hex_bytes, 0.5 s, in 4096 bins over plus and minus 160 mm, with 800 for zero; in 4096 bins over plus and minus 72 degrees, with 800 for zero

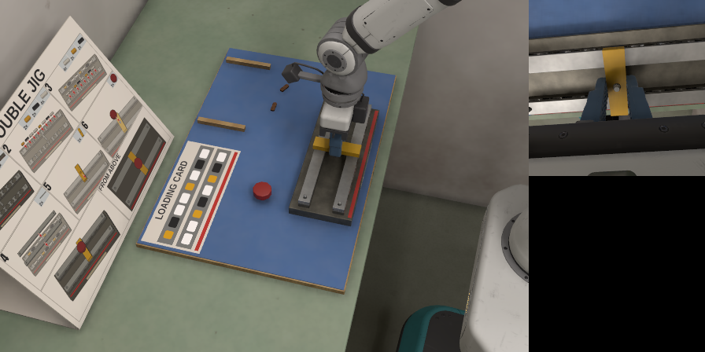R 101 928 829, 0 100 1, 27 0 96, 21. Camera 991, -2 77 63, 100 3 0

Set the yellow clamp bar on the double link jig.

7FB803820800800800B4D
